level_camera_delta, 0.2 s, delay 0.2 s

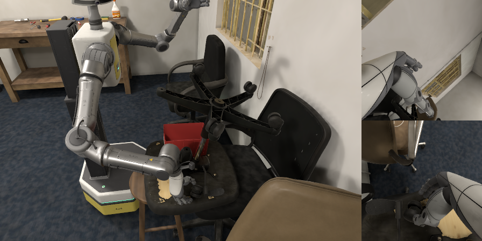R 42 839 646, 56 72 41, -34 66 -67, 55, tips 13 16 134, 25 87 135, 6 87 135, -11 87 132. L 76 196 1356, 0 -2 -100, -98 21 0, 104, tips 9 10 133, 25 -112 135, 7 -113 135, -11 -113 131. Camera 1545, 0 58 82, 100 0 0

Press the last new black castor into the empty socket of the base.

R522527517501502500499t500499500i500500500m500499500r500499500 L501500500500500500500
